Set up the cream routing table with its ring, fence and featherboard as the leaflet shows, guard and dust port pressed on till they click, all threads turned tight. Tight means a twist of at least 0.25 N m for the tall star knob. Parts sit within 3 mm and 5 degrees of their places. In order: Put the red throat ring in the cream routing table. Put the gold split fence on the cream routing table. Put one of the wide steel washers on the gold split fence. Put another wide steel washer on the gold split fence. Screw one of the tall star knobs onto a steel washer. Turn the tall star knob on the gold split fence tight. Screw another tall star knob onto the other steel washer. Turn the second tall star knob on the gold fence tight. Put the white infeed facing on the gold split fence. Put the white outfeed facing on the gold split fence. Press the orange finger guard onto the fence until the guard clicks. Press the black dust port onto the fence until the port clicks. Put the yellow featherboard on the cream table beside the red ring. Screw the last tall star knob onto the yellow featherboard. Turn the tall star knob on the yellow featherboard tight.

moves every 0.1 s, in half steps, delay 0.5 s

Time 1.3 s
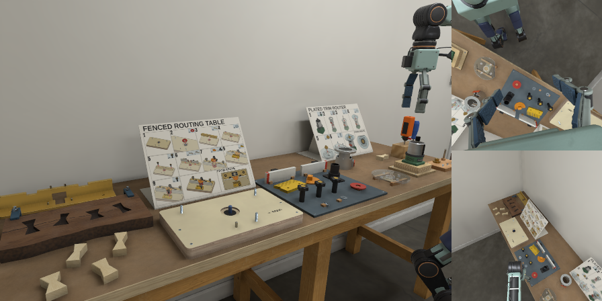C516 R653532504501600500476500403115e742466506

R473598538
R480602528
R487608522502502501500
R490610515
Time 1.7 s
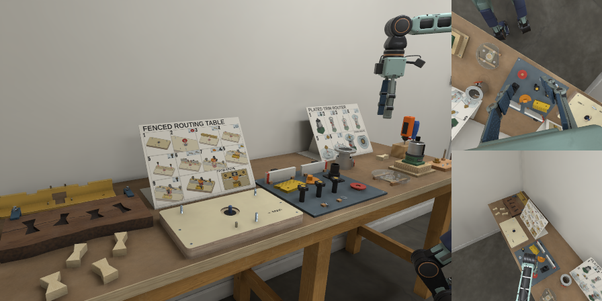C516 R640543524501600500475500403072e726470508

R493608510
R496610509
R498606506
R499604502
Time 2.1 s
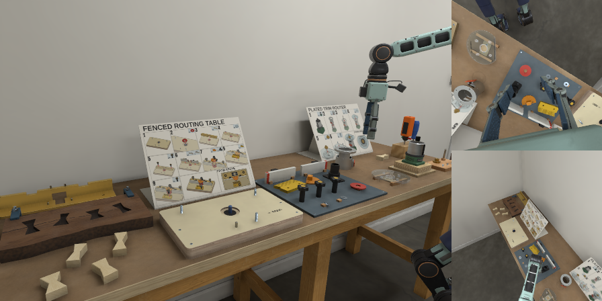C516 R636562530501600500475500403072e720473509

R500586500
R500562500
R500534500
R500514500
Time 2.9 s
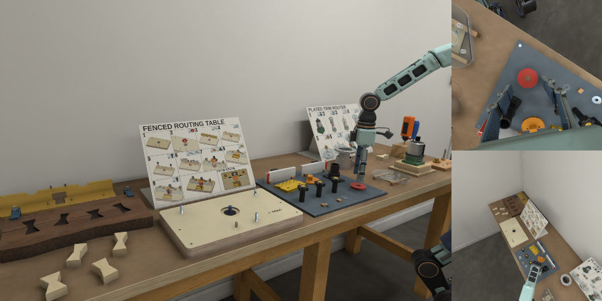C516 R634603533500600500475500403072e703482511

R505526493
R501522498
R500518500
R500512500
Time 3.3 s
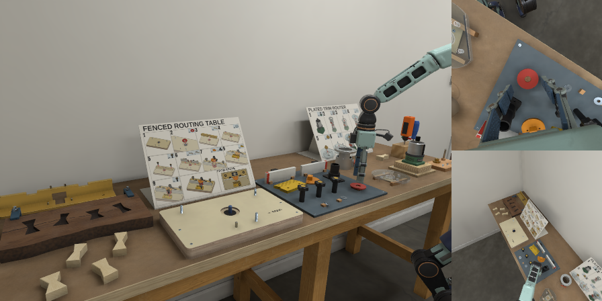C516 R634604533500600500475500403072e702483511

hold
hold
R500500500500500500480
hold
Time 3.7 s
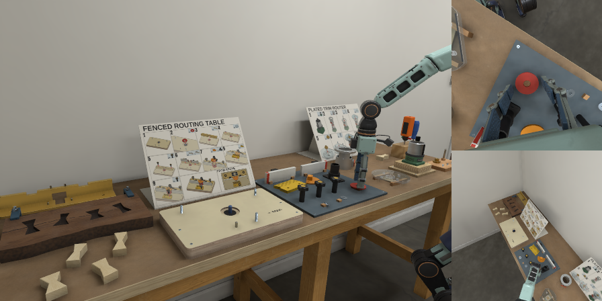C516 R635609532500600500475500403072e700484511

hold
hold
hold
hold
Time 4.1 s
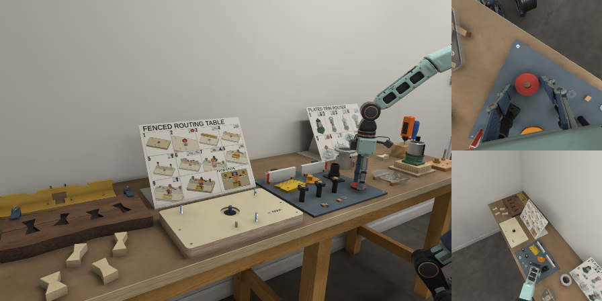C516 R635610532500600500475500403072e700485511

R500500500500500500492
hold
hold
hold
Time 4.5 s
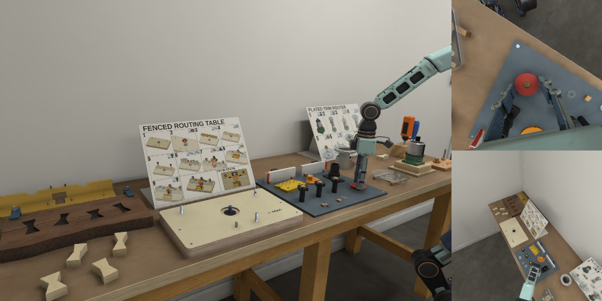C516 R635610532500600500475500403058e700485511

hold
R500482500
R500458500
R500430500e531478488
R500412500e538474488
R500404497
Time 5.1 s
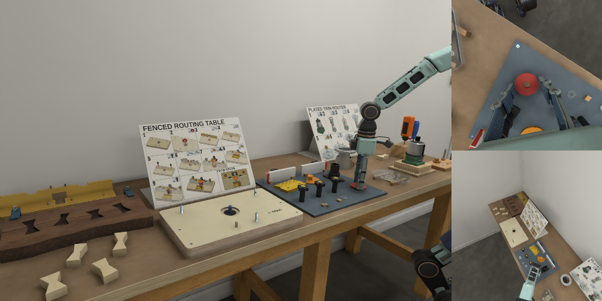C516 R635610532500600500475500403058e700485511

R500406500
R500426500
R498450499
R498476499
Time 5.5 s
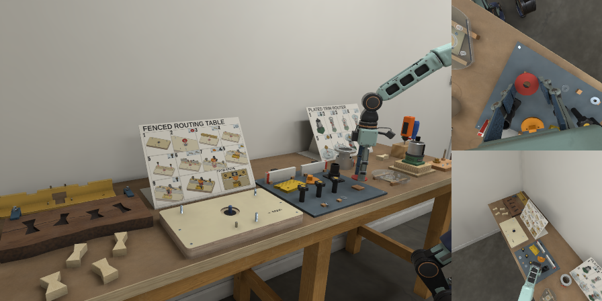C516 R635599532500600500475500403058e704481510

hold
hold
hold
hold
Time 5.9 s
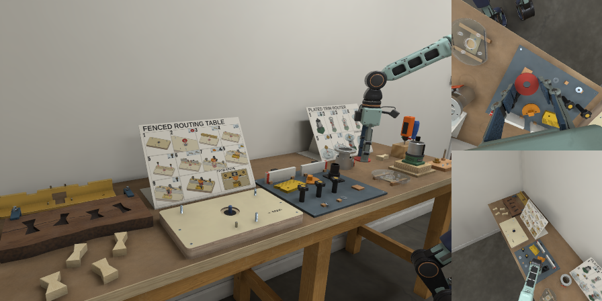C516 R635581532500600500475500403058e712476509

B501501499
B504505498
B509512495
B514518492
B517522490
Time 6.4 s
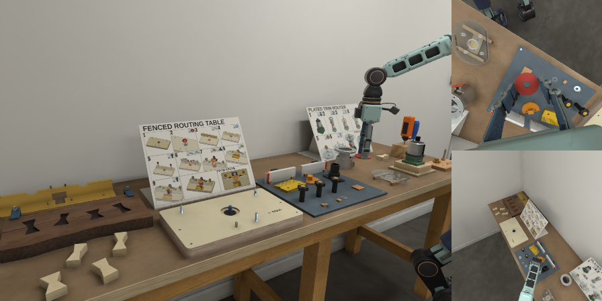C516 R635579532500600500475500403058e713476509

B520526488
B524531486
B527534485
B527534485
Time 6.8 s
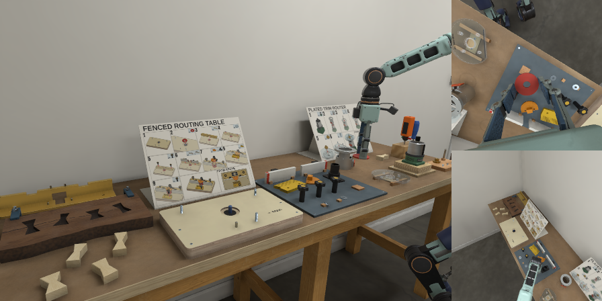C516 R632579530500600500474500404058e711476507

B527535484
B526533484
B525532485
B523529487
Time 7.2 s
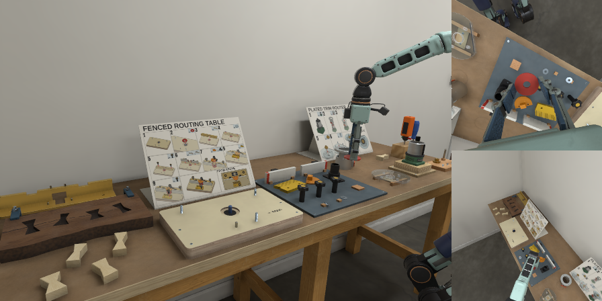C516 R621579526500600500470500405058e700476500

B521526489
B517522490
B513516492
B508511495
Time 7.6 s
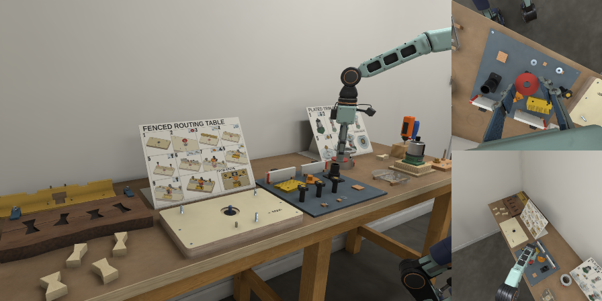C516 R607579521500600500465500406058e684476492

hold
B502503499
B504506497
B508513494
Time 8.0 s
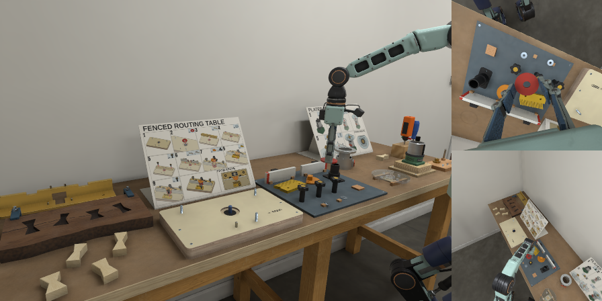C516 R597579517500600500462500407058e672476485

B512519492
B515524490
B517528489
B519531487
